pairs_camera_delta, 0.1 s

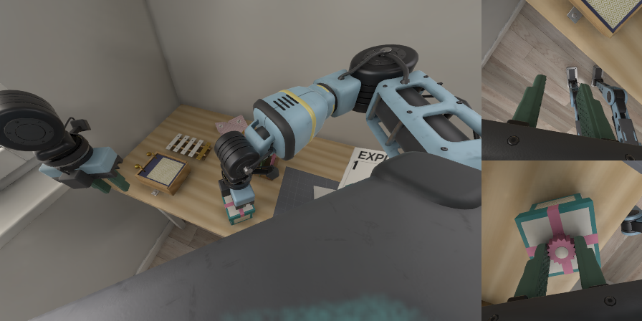R -9 116 476, 0 61 79, 34 75 -57, 29. L -317 67 404, 1 60 80, 99 -9 6, 36. Base. Head -22 53. Camera 1363, 0 -61 -80

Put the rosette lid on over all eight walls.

R: position x=+0 y=+0 z=+0 grip=+19 | L: position x=+0 y=+0 z=+0 | head pan=+0.1 tilt=-0.1
